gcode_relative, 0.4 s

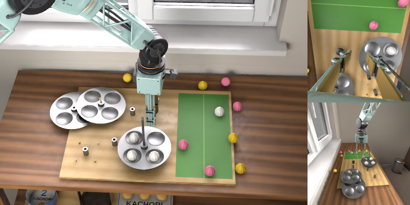R 514 -730 122, -1 1 -100, -100 8 1, 54. Base. Camera -662 -857 1509, 66 7 -75, 8 -100 -2

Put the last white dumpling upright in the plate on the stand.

M100 (base) -0.1 -13.0 0.0
